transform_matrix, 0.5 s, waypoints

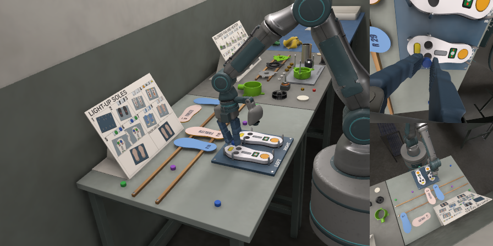R 422 165 881, -17 0 -99, -98 -7 17, 20. Base. Camera -283 1122 1594, 63 -62 -46, -73 -67 -10
matrix: 0.067 -0.984 -0.166 0.422 -0.998 -0.067 -0.004 0.165 -0.007 0.166 -0.986 0.881; gripper: 0.020
base: 0.000 0.000 0.000

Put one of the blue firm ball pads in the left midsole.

matrix: 0.059 -0.984 -0.166 0.424 -0.998 -0.058 -0.011 0.136 0.002 0.166 -0.986 0.864; gripper: 0.016
